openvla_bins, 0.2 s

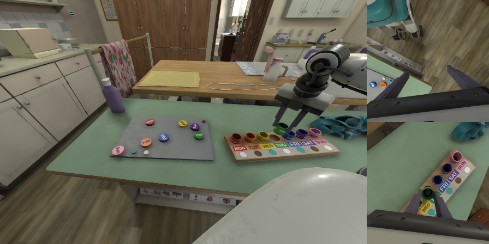R 405 17 499, 16 67 73, 61 51 -61, 39. L -392 113 145, 0 77 64, -85 34 -40, 128. Head -32 40. Camera 1363, 0 -77 -64

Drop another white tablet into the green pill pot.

128 133 133 128 128 128 72 128 128 128 128 128 128 255 128 128
